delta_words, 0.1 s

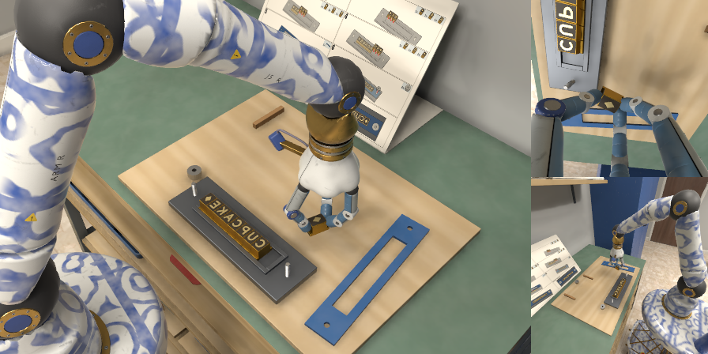R 77 682 568, 1 100 1, 91 -1 40, 17, tips 0 -34 146, 7 4 147, -7 4 146. Base. Camera 778, -2 72 69, 100 2 0

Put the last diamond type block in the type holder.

R left 54 down 3 near 19 tipnear 1 ccw 14 tipleft 1 close 15t500506498i497496498m504496497 B500500500
